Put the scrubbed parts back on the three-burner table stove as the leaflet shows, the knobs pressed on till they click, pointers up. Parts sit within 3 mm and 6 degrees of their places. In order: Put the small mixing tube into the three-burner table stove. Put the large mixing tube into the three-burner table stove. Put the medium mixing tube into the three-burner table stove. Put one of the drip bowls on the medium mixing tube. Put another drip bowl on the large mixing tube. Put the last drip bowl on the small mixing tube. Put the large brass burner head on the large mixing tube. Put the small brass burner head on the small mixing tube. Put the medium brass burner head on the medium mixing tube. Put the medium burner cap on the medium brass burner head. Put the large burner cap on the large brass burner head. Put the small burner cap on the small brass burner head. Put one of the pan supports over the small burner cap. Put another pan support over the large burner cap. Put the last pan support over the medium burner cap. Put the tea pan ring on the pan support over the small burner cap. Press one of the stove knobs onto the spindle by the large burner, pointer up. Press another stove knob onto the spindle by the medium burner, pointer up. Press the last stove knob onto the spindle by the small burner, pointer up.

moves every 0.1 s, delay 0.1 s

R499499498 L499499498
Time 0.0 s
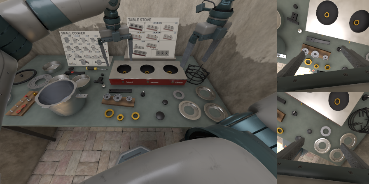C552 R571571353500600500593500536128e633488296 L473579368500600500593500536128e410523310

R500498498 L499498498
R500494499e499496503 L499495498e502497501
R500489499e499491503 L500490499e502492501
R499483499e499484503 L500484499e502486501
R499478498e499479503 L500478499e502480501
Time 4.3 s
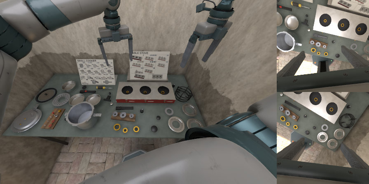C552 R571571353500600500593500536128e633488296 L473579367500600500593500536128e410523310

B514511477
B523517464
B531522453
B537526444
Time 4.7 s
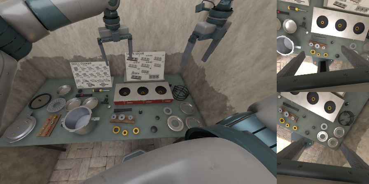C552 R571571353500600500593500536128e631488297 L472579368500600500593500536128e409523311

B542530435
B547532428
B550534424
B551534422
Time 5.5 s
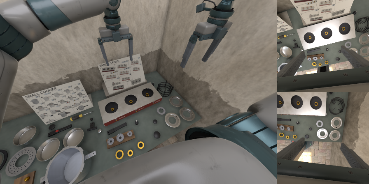C552 R572571353500600500593500536128e634488295 L473579367500600500593500536128e411523310

B535525445
B528520455
B521515467
B512509479
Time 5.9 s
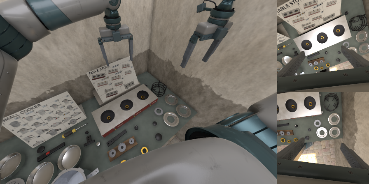C552 R572571352500600500593500536128e634488294 L473579367500600500593500536128e411522309

B505504492
hold
hold
hold
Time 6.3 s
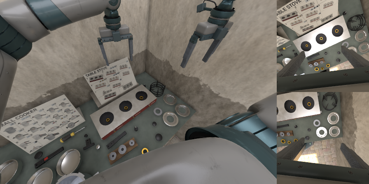C552 R571571353500600500593500536128e633488295 L473579367500600500593500536128e410522310

hold
hold
hold
hold
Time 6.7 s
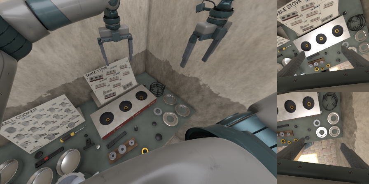C552 R571571353500600500593500536128e633488295 L473579367500600500593500536128e410523310

hold
R501502496499502500500 L501510488500500500460
R503508494498504500500 L502523480500499500460
R507518489494509501500 L503539469500499500460
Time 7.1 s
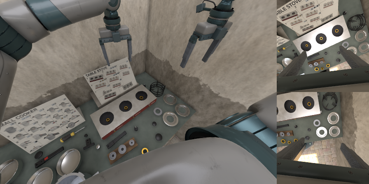C552 R571571353500600499594501535128e633488296 L473580366500600500593500536101e410523310

R511527484491514501500 L505548461500498500466
R516539476487521501500 L507554456500496499500
R520548468484528502500e514522504 L508556453500495499500e483528497
R521556460481535502500e516526502 L508557452500495499500
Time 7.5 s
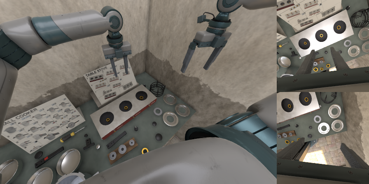C552 R576582347497599487599505516128e637494296 L475598354500600500592500540054e402532309

R519560455479541502500e518528499 L508557451500495500500
R514559452478545502500e517527497 L507557451499495500500
R508557453478547502500e515523496 L507557451499495500500
R502553456478548502500e512519496 L507557452499494499500
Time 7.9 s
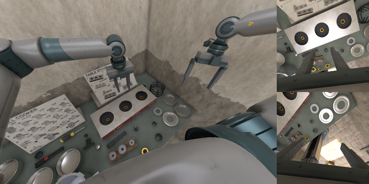C552 R581601333484594469595506468128e642502295 L478616339500600500589500545054e398541309

R497549460479548502500e510516497 L506558452500494499500
R492545465480548501500e508516499 L506558452500494499500
R488543471481549501500e507515500 L507557452500495500500
R484541477481549501500e507516502 L507557452500495500500
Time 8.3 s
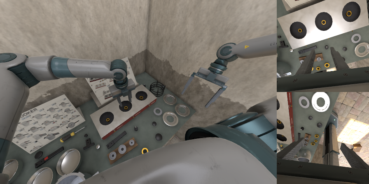C552 R580616322463585462566495425128e645506294 L480634325500600501586500550054e398552309

R482539484481549501500 L508557452499495500500
R480537491481549500500 L508557452499495500500
R479536496481549500500 L508558452500495500500
R477535502481549500500 L508558452500495500500
